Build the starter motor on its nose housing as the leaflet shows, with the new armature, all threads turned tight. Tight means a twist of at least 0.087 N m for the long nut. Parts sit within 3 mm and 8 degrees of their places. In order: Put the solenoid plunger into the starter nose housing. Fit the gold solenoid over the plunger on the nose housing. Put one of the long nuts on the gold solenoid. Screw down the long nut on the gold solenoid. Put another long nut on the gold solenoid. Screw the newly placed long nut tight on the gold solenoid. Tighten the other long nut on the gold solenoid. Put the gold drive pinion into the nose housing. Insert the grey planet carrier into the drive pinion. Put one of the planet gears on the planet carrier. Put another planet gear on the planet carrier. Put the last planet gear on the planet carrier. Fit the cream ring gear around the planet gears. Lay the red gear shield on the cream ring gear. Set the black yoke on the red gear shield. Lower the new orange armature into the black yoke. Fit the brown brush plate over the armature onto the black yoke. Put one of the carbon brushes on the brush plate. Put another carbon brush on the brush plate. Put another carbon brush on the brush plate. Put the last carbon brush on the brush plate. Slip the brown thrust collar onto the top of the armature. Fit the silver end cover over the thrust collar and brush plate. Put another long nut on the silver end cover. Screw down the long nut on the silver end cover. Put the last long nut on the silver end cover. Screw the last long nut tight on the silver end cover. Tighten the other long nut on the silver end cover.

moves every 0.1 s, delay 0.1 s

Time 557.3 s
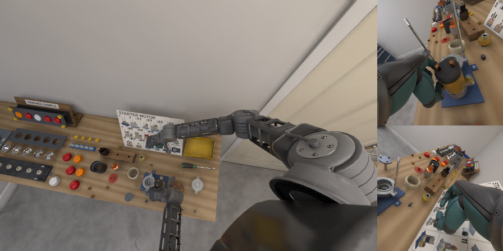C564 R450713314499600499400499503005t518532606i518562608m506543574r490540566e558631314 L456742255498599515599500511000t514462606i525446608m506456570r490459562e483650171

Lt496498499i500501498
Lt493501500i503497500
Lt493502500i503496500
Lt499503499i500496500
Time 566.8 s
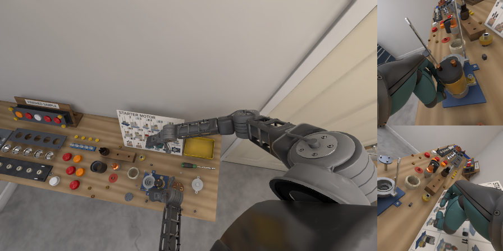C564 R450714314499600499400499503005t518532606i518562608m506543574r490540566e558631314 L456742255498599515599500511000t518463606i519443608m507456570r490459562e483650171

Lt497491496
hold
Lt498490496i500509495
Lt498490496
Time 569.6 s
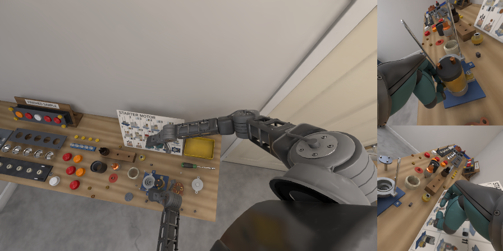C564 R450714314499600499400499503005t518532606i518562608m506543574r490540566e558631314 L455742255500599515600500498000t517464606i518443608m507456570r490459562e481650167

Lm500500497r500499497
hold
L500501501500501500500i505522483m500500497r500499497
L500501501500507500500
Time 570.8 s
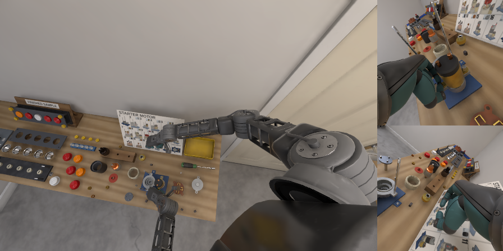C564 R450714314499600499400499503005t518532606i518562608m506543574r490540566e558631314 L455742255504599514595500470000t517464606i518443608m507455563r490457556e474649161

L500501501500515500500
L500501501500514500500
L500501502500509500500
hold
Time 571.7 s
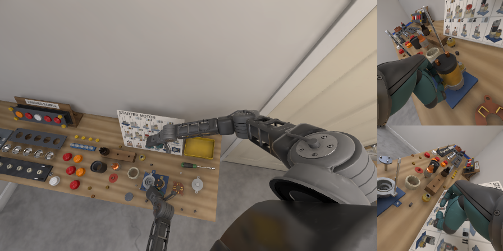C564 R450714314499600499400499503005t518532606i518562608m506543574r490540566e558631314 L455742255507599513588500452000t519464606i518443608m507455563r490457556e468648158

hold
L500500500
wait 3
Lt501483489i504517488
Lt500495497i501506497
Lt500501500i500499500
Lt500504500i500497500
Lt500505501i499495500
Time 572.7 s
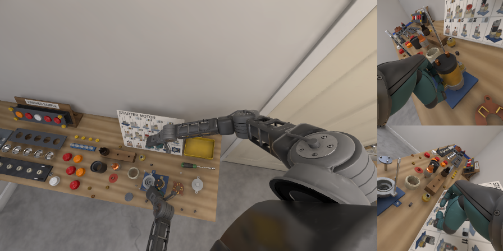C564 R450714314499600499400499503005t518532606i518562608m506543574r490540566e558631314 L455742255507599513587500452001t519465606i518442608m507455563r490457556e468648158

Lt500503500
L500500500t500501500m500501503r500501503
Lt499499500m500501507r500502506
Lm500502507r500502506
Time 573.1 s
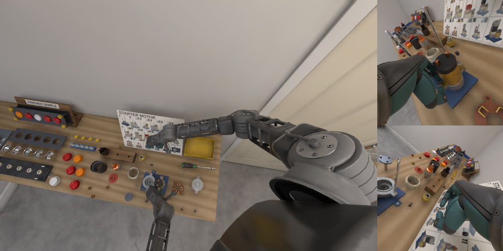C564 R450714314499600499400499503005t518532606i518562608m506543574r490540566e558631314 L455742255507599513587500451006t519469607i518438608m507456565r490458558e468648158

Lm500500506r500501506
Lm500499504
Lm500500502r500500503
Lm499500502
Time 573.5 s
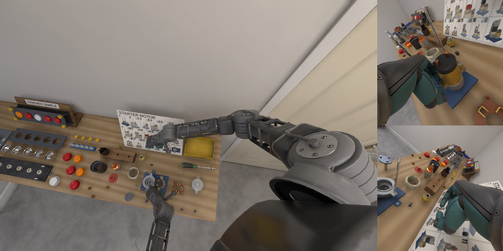C564 R450714314499600499400499503005t518532606i518562608m506543574r490540566e558631314 L455742255507599513587500451005t518468607i518438608m507457573r490460565e468648158

L500500500500498500500i500500499
L500501501500493500500
L501502501500486500500
L502501501500483500500
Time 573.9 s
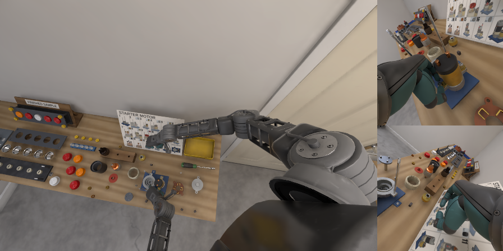C564 R450714314499600499400499503005t518532606i518562608m506543574r490540566e558631314 L455742255506599514592500460005t518468607i518438608m506457574r490460566e471648160

L502500500500482500500
L500500500500482500500
L500500500500482500500
L501500500500482500500
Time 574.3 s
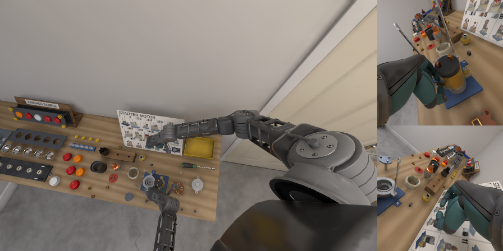C564 R450714314499600499400499503005t518532606i518562608m506543574r490540566e558631314 L455742255503599515599500485005t518468607i518438608m506457574r490460566e478649165

L501500499500482500500
L501500500500482500500
L501500500500482500500e509500518
L501500501500483500500
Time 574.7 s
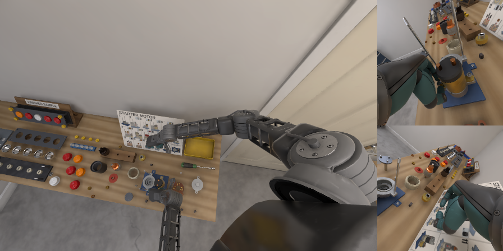C564 R450714314499600499400499503005t518532606i518562608m506543574r490540566e558631314 L456742255499599516599499512005t518468607i518438608m506457574r490460566e484650171

L500500501499483500500
L501501500499482500500e504498520
L501500501500484500500e498498518
L500500500500490500500
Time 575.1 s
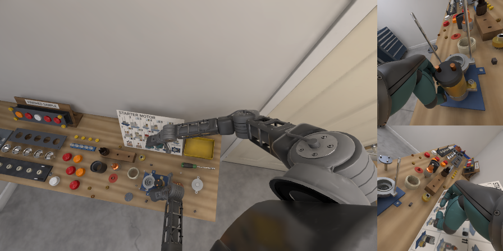C564 R450714314499600499400499503005t518532606i518562608m506543574r490540566e558631314 L456742255495599514593500536005t518468607i518438608m506457574r490460566e485649179

hold
hold
hold
Le496501500
L499499501t500495499i500505500
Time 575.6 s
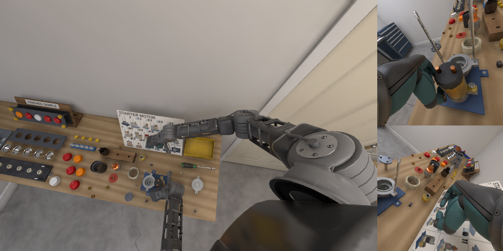C564 R450714314499600499400499503005t518532606i518562608m506543574r490540566e558631314 L456742255494599514592500539005t517468607i518438608m506457574r490460566e485649180

hold
Lt500496500i500505500
Lt501502500i500501500
Lt502493496i502509495m500500499r500500499
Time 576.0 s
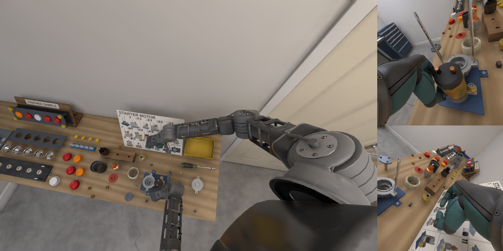C564 R450714314499600499400499503005t518532606i518562608m506543574r490540566e558631314 L456742255494599514592500539001t517465607i518441608m506457574r490460566e484649180

Lt503484489i504517488m500500497r500500497
L500500500t504478485i505521484
Lm501500497r500500497
Lt503477485i505522484m501500497r500500497
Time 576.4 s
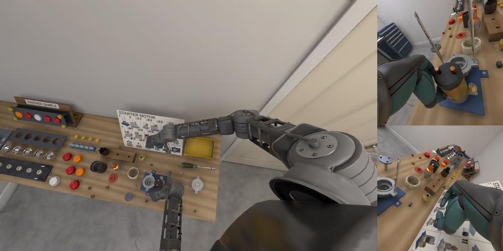C564 R450714314499600499400499503005t518532606i518562608m506543574r490540566e558631314 L456742255494599514592500539000t517464606i518442608m506457571r490460563e484649180

Lm500500497
Lm500500497r500500497
L500500500500501500500
L500500500500506500500m500500497r500499497
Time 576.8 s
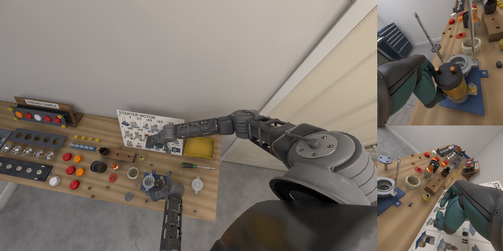C564 R450714314499600499400499503005t518532606i518562608m506543574r490540566e558631314 L456742255494599514592500539000t517464606i518442608m507457567r490460559e484649180

L500500500500512500500
L499500500500516500500
L499500500500516500500m500499498r500499499e487501484
L499500500500516500500
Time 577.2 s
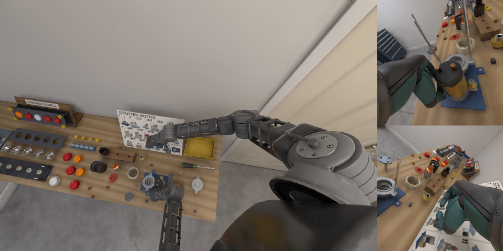C564 R450714314499600499400499503005t518532606i518562608m506543574r490540566e558631314 L456742255497599514598500522000t519464606i518442608m507457564r490459557e481649174

L499500501500515500500
L499500501500510500500
hold
hold
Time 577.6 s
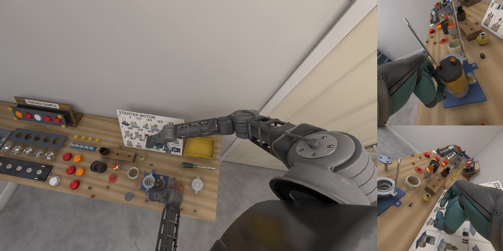C564 R450714314499600499400499503005t518532606i518562608m506543574r490540566e558631314 L455742255499599514600501505000t519464606i518443608m507456563r490458556e478649170

L500500502500506500500
L499500502500512500500
L499500502501515499500
L499500502501515499500
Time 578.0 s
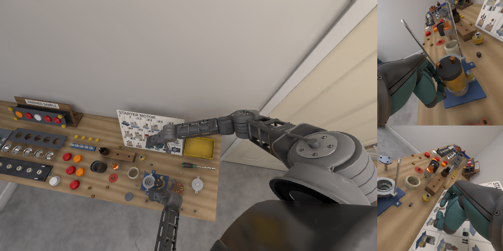C564 R450714314499600499400499503005t518532606i518562608m506543574r490540566e558631314 L455742254500599514600501494000t519463606i518443608m507456563r490458556e475649166

L500500502500515499500
L500500503500515500500
L500500503500515500500
L500500503500514500500
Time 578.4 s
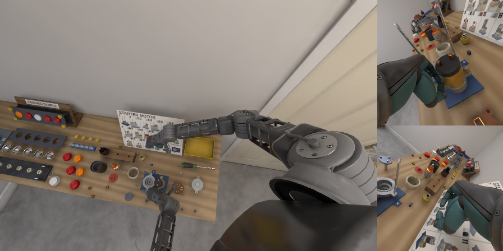C564 R450714314499600499400499503005t518532606i518562608m506543574r490540566e558631314 L455742254504599514596500472000t520463606i518443608m507456563r490458556e470648162

L500500502500509499500
hold
L500500502501501500500
hold
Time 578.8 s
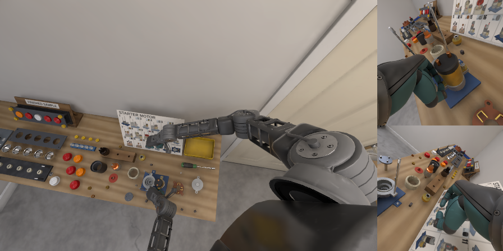C564 R450714314499600499400499503005t518532606i518562608m506543574r490540566e558631314 L455742254506599513593500462000t520463607i518443608m507456563r490458556e468648160

hold
Lt499483488i504517488m500499500r500499499
Lt499494497i501507497m500499500r500499500
Lt500501500i500499500m500501500r500501500
Lt500503500i499497500m500501500r500501501
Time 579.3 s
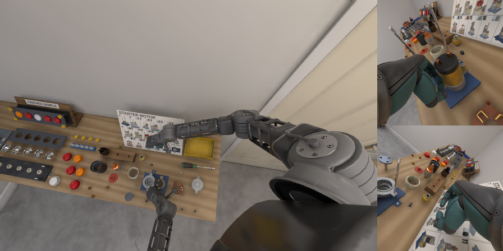C564 R450714314499600499400499503005t518532606i518562608m506543574r490540566e558631314 L455742255505599514593500462000t520464607i518443608m506455563r490457556e468648160

Lt500505500i499495500
Lt500503500
Li500498500m500500502r500500502
Lt498500500m500500506r500501505
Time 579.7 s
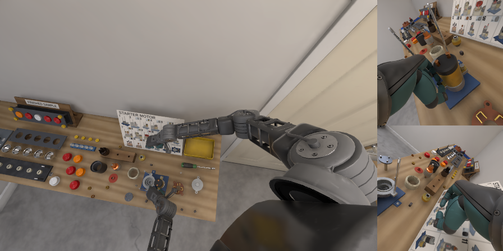C564 R450714314499600499400499503005t518532606i518562608m506543574r490540566e558631314 L455742255506599514593500462005t520468607i518438608m507456563r490458557e468648161

Lr500502506
Lt498500500m500500506r500501505
Lm500500506r500501504
Lr500500503
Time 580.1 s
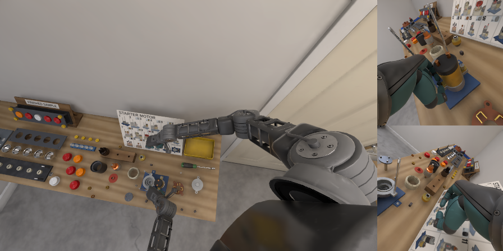C564 R450714314499600499400499503005t518532606i518562608m506543574r490540566e558631314 L455742255506599514593500462005t518468607i518438608m507456570r490460564e468648161

hold
R501498499 L500498500e495499500
R505490494500501500500 L501486499499501500500
R510481486500503500500 L503473496499502500500
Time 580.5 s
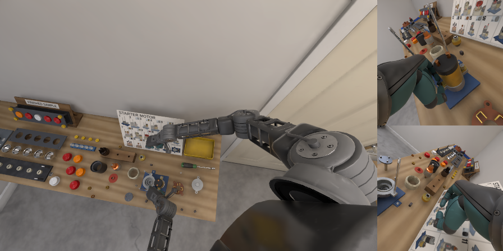C564 R451713314499600499400499503005t518532606i518562608m506543574r490540566e560631314 L455741255506599514592500462006t518468607i518438608m507456574r490460566e466647160

R519477474500505500500 L513464488498505501500
R527477464500507500500 L520459480497507502500
R531477460500508500500 L525458475496508502500e493491467
R530477459500508500500 L526459474496508502500e492490469
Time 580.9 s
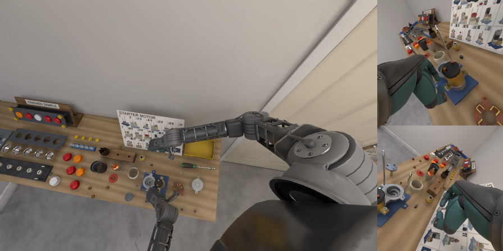C564 R460703302499600499401499511005t518532606i518562608m506543574r490540566e573633311 L461726249505599510589500455006t518468607i518438608m507456574r490460566e464645147

R530478460500507500500 L526459474496508502500
R530479460500507499500 L527460473496509502500
R528481463500507499500 L527460473497509502500
R523483467500506500500 L526460473497508502500
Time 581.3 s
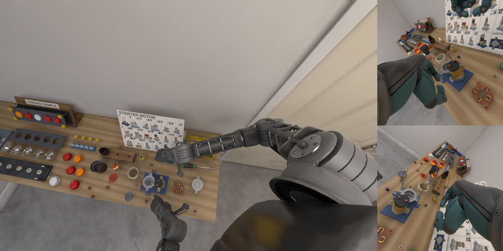C564 R472694286499600499402499522005t518532606i518562608m506543574r490540566e585635304 L472708238503600505583500444006t518468607i518438608m507456574r490460566e462640136

R519486475500504500500 L524463476497507502500e497490482
R514489482500503500500 L521469480497506501500
R507494490 L515476484497505501500
L512482488498504501500
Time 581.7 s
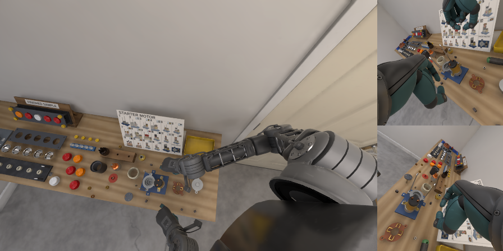C564 R480688276498600500404498528005t518532606i518562608m506543574r490540566e591636299 L481694229501600501577500436006t518468607i518438608m507456574r490460566e462636129

L507490494
R500501500 L502496498
hold
hold
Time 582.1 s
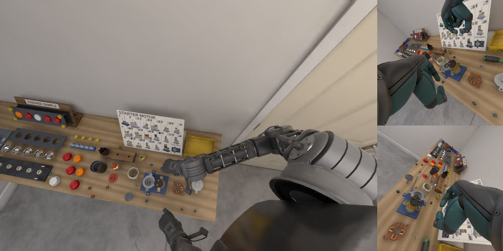C564 R480689276499600499404499528005t518532606i518562608m506543574r490540566e591636299 L484690226500600499575499434006t518468607i518438608m507456574r490460566e462636128

hold
B503501494
B508505485
B514509473
B520513462
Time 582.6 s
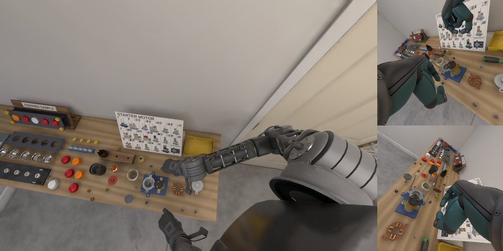C565 R480683278499600499405499531005t518532606i518562608m506543574r490540566e592630299 L483685228500600499573499432006t518468607i518438608m507456574r490460566e458630131

B525517452
B530521443
B533526436
B535530429
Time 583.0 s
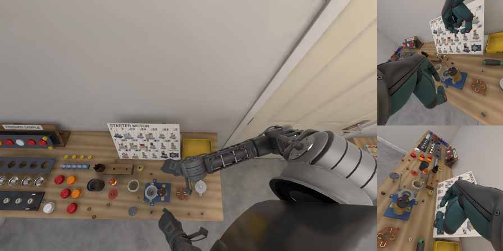C565 R478686277498600500406499533005t518532606i518562608m506543574r490540566e590633294 L479688227500600500571500430006t518468607i518438608m507456574r490460566e452633130

B537534424
B537538420
B535542418
B532543418
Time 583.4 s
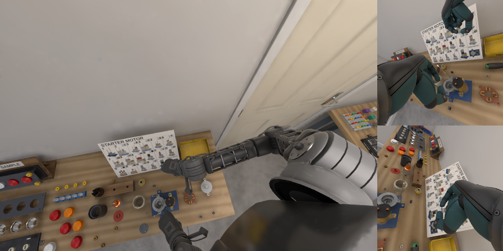C564 R476689273498600499406499534005t518532606i518562608m506543574r490540566e588636290 L477691223500600499571500430006t518468607i518438608m507456574r490460566e449636126

B529544419
B525544422
B521542427
B518539433
